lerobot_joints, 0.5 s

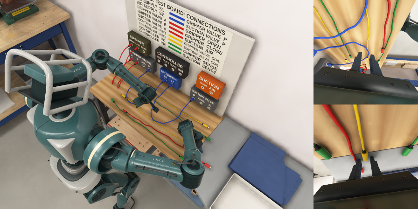R joints 89 66 -115 106 -122 85 -46, 416 -443 16, 4 -50 -87, 100 7 1, 26. L joints 98 -8 -108 82 92 -101 161, 417 -17 103, 14 49 -86, -96 27 0, 24. Torso joints 408. Base. Camera -83 -589 1105, 44 39 -81, 65 -76 -1
{"right_j1.pos": 89.4, "right_j2.pos": 66.3, "right_j3.pos": -115.1, "right_j4.pos": 106.3, "right_j5.pos": -121.6, "right_j6.pos": 85.1, "right_j7.pos": -46.2, "right_grip.pos": 23, "left_j1.pos": 98.2, "left_j2.pos": -7.9, "left_j3.pos": -108.1, "left_j4.pos": 81.7, "left_j5.pos": 91.6, "left_j6.pos": -101.1, "left_j7.pos": 161.1, "left_grip.pos": 22, "t1.pos": 407.5, "forward.pos": 0.0, "left.pos": 0.0, "turn_left.pos": 0.0}

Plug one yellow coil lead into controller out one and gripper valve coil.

{"right_j1.pos": 90.2, "right_j2.pos": 62.8, "right_j3.pos": -115.8, "right_j4.pos": 107.9, "right_j5.pos": -120.1, "right_j6.pos": 86.9, "right_j7.pos": -42.0, "right_grip.pos": 23, "left_j1.pos": 98.4, "left_j2.pos": -7.8, "left_j3.pos": -108.0, "left_j4.pos": 81.8, "left_j5.pos": 91.7, "left_j6.pos": -101.2, "left_j7.pos": 161.1, "left_grip.pos": 22, "t1.pos": 405.6, "forward.pos": -0.1, "left.pos": 0.0, "turn_left.pos": 0.0}
